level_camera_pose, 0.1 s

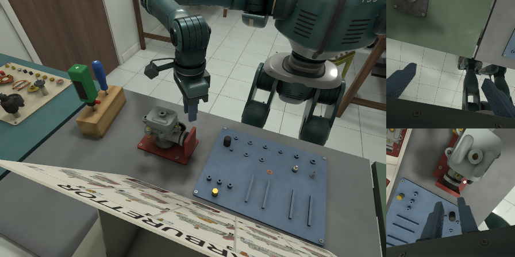R -7 408 438, 0 100 0, -35 0 94, 24. L 642 256 313, 0 100 0, -93 0 37, 110. Base. Camera 563, 0 73 68, 100 0 0
R498602360500600500465500594024 L661564328500600500407500537110 B500500500

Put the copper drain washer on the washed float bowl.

R511606355500600500457500590024
